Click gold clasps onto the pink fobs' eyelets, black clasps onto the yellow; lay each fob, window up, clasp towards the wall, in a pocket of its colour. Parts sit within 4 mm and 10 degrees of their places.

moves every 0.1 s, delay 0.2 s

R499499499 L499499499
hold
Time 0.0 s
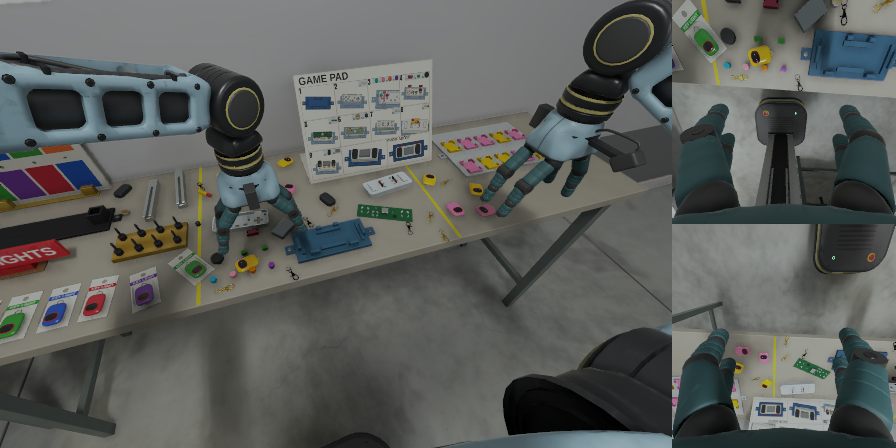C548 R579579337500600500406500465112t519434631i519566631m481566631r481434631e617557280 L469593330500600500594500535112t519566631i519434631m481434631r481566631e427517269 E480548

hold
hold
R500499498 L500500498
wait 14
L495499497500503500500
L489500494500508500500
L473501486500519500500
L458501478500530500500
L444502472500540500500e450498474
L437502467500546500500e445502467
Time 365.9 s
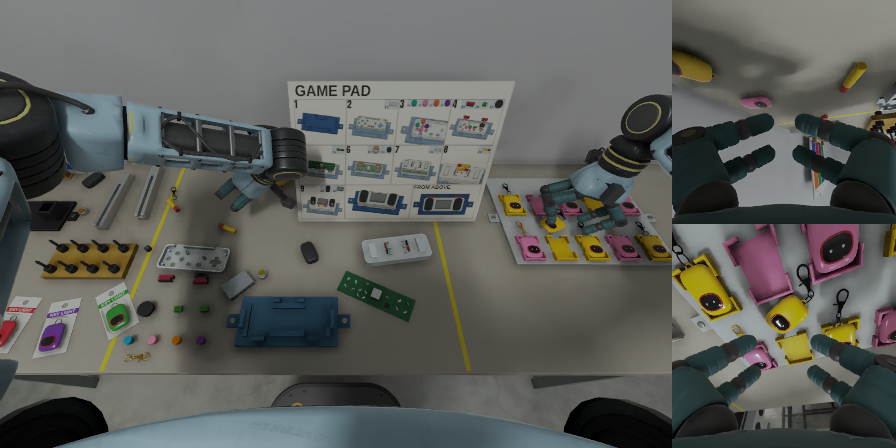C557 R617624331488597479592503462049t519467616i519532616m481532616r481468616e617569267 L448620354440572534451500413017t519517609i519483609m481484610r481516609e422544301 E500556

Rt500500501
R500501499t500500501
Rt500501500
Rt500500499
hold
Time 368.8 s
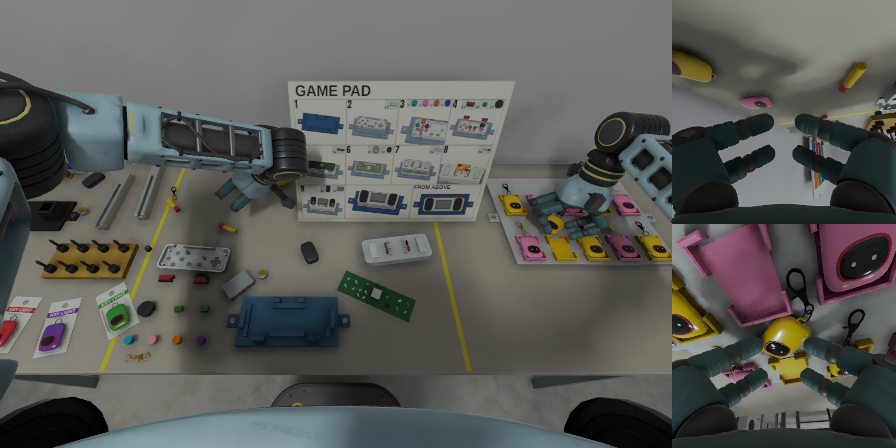C557 R618633331492596472596500473034t519474611i519525611m481524611r481476611e614572270 L448620354440572534451500413017t519517609i519483609m481484610r481516609e422544301 E500556

R500501498500495500500t500500499i500501500
R500501498500499500500t500499500m500502500r500498500
R499501499500506500500
R497501499500514500500
R496500500500521500500t500501499i500499499m500499499r500501499
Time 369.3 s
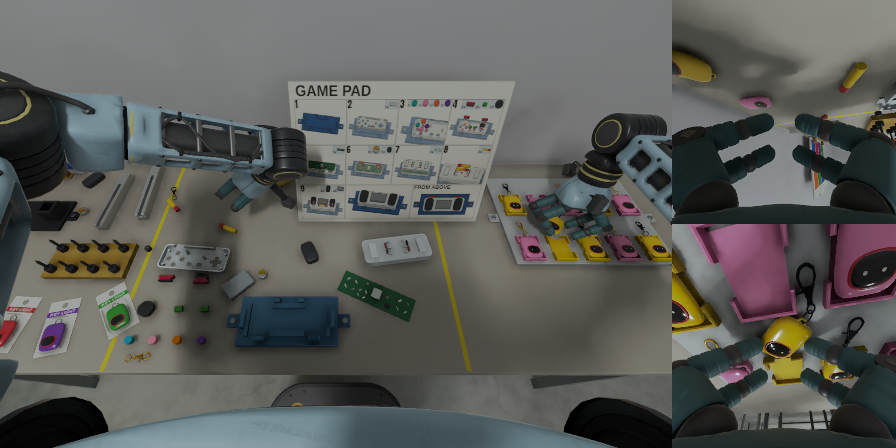C557 R619633331495596472598500482035t519474610i519526610m481525610r481475610e614572270 L448620354440572534451500413017t519517609i519483609m481484610r481516609e422544301 E500556

R495500500499525500500m500499499r500501499
R496500500499522500500
R497500500499515500500
R498499499500508500500
hold
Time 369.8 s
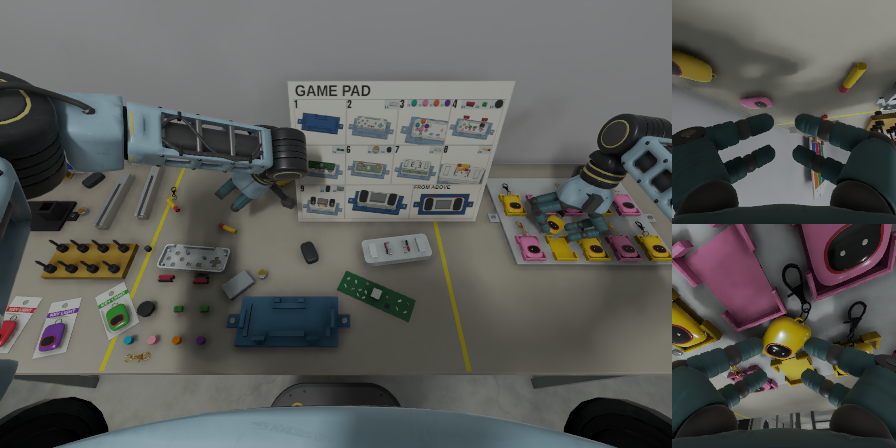C557 R617633331487596474589500454034t519475610i519525609m481525610r481475610e614573270 L448620354440572534451500413017t519517609i519483609m481484610r481516609e422544301 E500556

hold
hold
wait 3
R499500499500498500500
R500500499500495500500
R501500499501488499500
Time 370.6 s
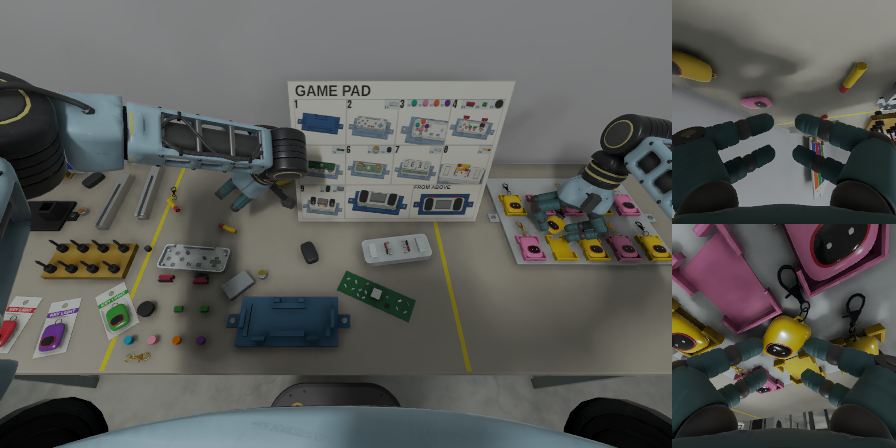C557 R617633331485596474587500450034t519475610i519525609m481525610r481475610e614573269 L448620354440572534451500413017t519517609i519483609m481484610r481516609e422544301 E500556

R502500498501480499500
R503500498501474500500
R504500498500471500500e499496504
R503500498499474500500
R503500498499479500500
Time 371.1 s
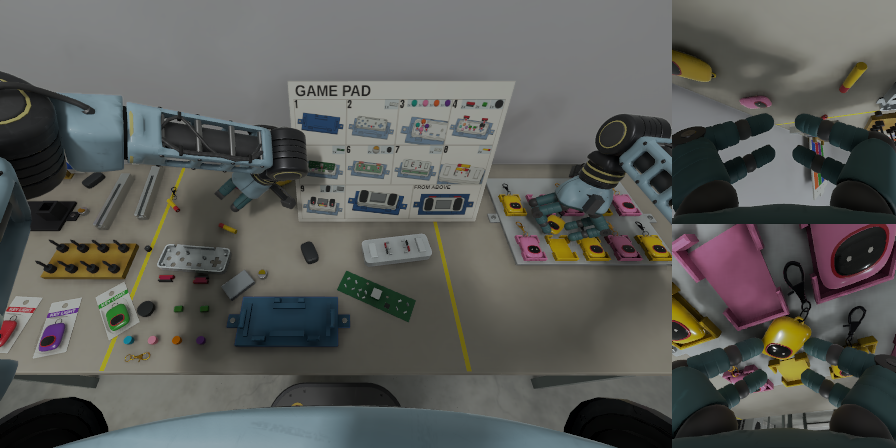C557 R618633331491596473595500469034t519475609i519525609m481525610r481475610e614573270 L448620354440572534451500413017t519517609i519483609m481484610r481516609e422544301 E500556

R502500499499487500500
R500500499500493500500
hold
Rt500499500i500501500m500501500r500499500
R499500499t500498502i500502502m500502502r500498502
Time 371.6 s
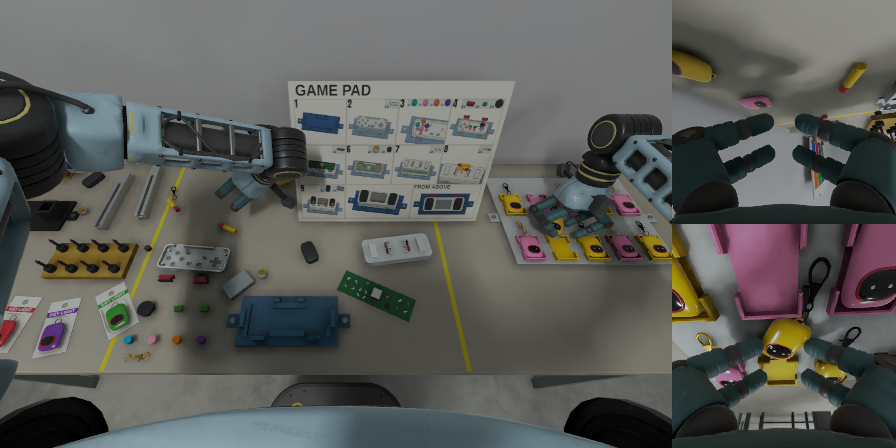C557 R620633331499596471600500497034t519475609i519525609m481525610r481475610e614571271 L448620354440572534451500413017t519517609i519483609m481484610r481516609e422544301 E500556

Rt500497503i500503503m500503503r500497503
Ri500503502
hold
Ri500502501
hold
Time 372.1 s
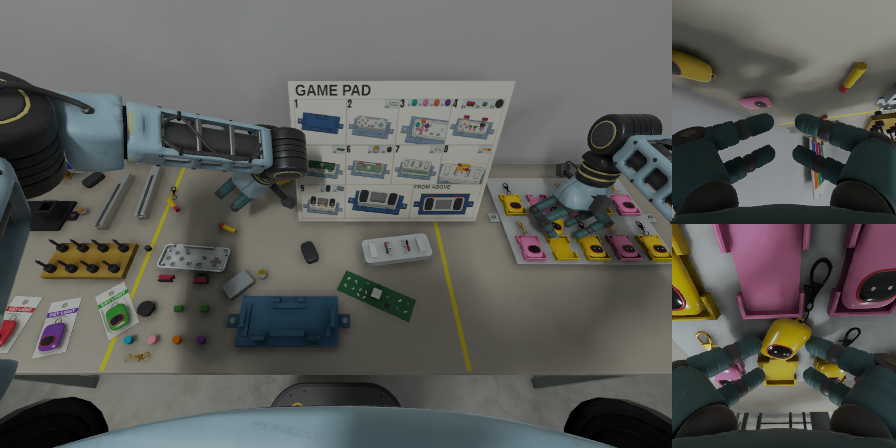C557 R620633331500596471600500497038t519473612i519527611m481528612r481472612e615571270 L448620354440572534451500413017t519517609i519483609m481484610r481516609e422544301 E500556

hold
Rt500498501i500502501
hold
Ri500502501
R499500499500503500500
R498500499500507500500i500502501
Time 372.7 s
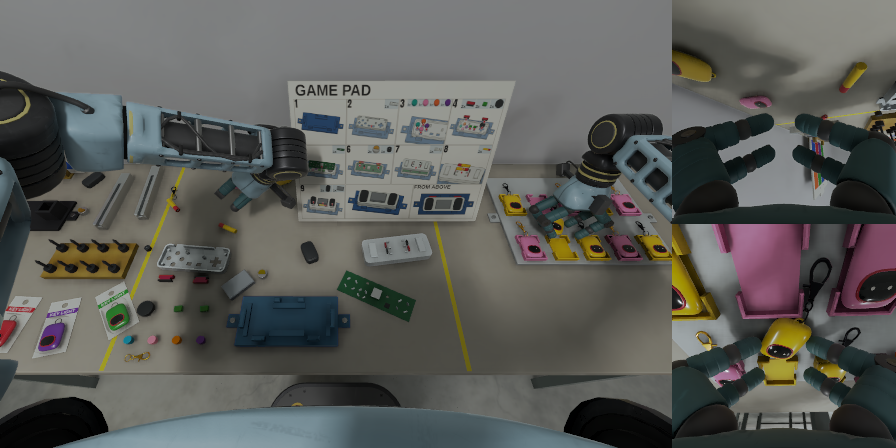C557 R620633331499596471600500497039t518472612i519527612m481528612r481472612e615571270 L448620354440572534451500413017t519517609i519483609m481484610r481516609e422544301 E500556

R497500499501515500500
R495501500501523499500
R494501500501529499500
R494500500501530500500
R495500500500524500500i500502500
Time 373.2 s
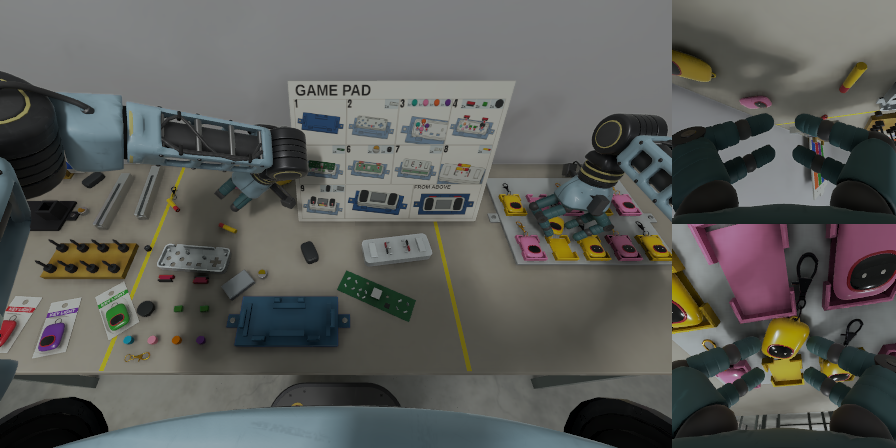C557 R619633331494596473597499475040t518472612i519528612m481528612r481472612e615572270 L448620354440572534451500413017t519517609i519483609m481484610r481516609e422544301 E500556

R497500500500516500500
R498500500500509500500
R498500499
hold
hold
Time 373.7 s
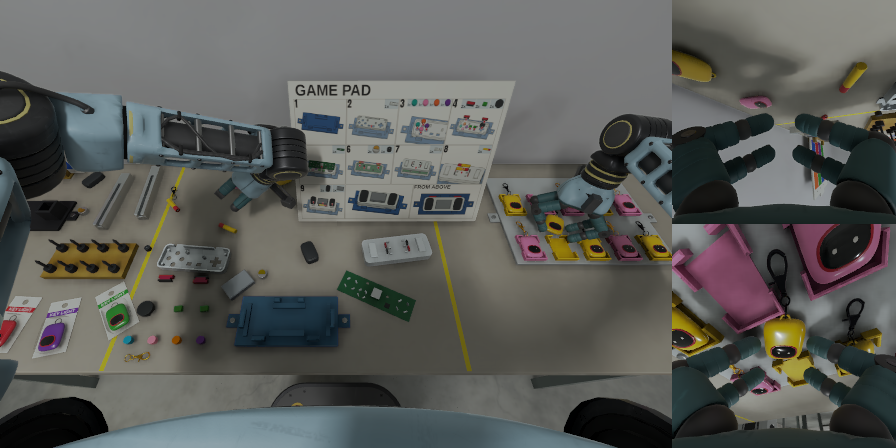C557 R617633331488596476589500454040t518472612i519528612m481528612r481472612e615572269 L448620354440572534451500413017t519517609i519483609m481484610r481516609e422544301 E500556

hold
hold
Ri500502499
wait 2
Rt500502497i500498497m500498497r500502497
R499501499t500503497i500497497
Ri500497498m500498497r500502497
Rt500504499i500496500m500497499r500503499
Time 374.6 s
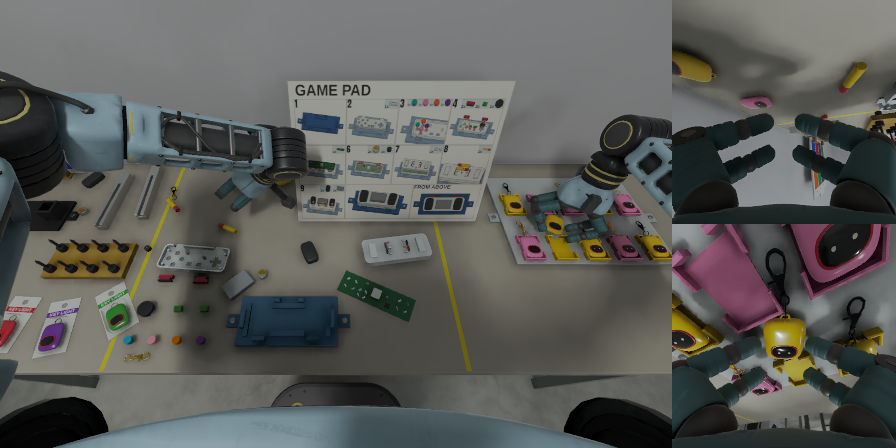C557 R617633331488596476588500453036t518473611i519526610m481527611r481473611e615572268 L448620354440572534451500413017t519517609i519483609m481484610r481516609e422544301 E500556

Rt500505499i500495500m500496499r500504499
Rt500502500i500499500m500495500r500505500
Rt500499500i500501500m500495500r500505500
Rm500495500r500505500
Rm500495500r500505500
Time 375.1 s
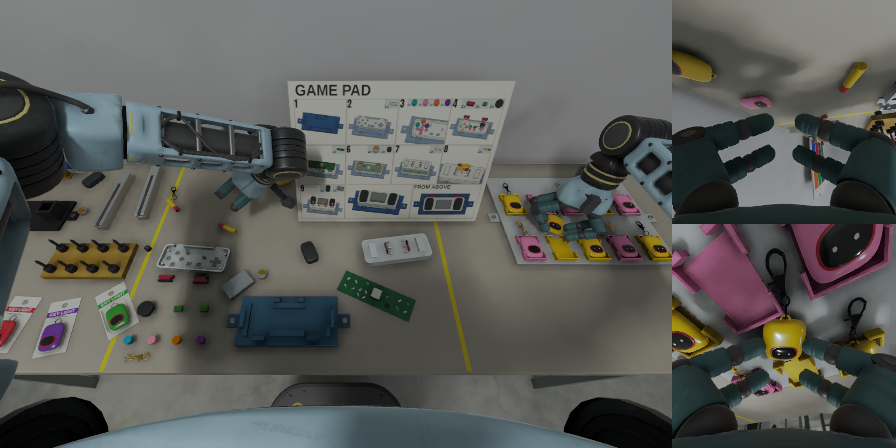C557 R617633331488596476588500453031t518477610i519524610m481522609r481478609e615572269 L448620354440572534451500413017t519517609i519483609m481484610r481516609e422544301 E500556

Rm500495500r500505500
Rm500495500r500505500
Rm500495500r500505500
Rm500495500r500505500
Rm500495500r500505500
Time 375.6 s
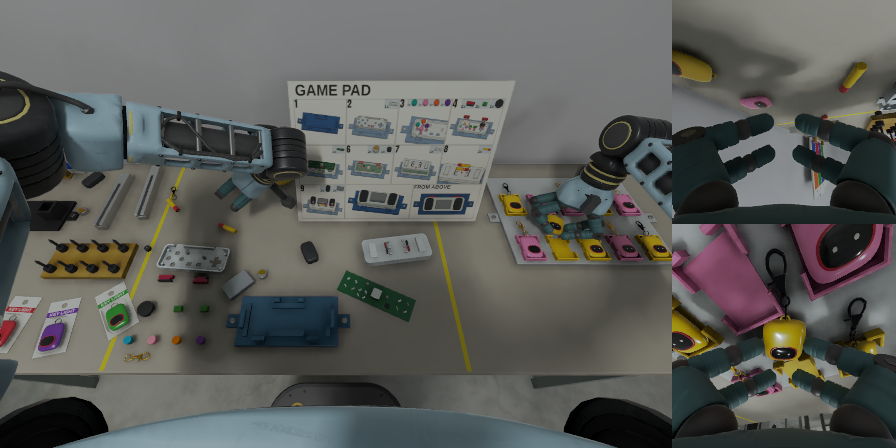C557 R617633331488596476588500453033t518476609i519525610m481514609r481486609e615572269 L448620354440572534451500413017t519517609i519483609m481484610r481516609e422544301 E500556

Rm500495500r500505500
Rm500495500r500505500
Rm500495500r500505500
Rt500501499i500498499m500499499r500501499
Rt500503498i500495497m500497497r500503497
